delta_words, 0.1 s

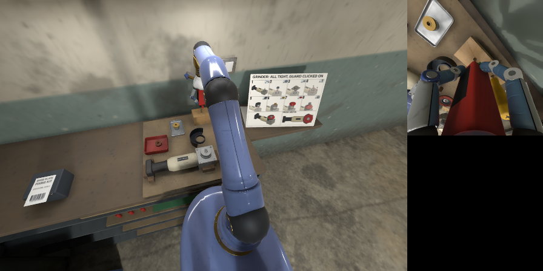R -10 526 660, -1 100 -1, 87 2 49, 37, tips 0 -28 145, 26 3 145, -16 21 144. Base. Head -14 52. Camera 697, 0 78 62, 100 0 0

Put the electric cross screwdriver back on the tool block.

R down 4 near 1 close 15t500528486i463483474m531476474 B500500500 E499500
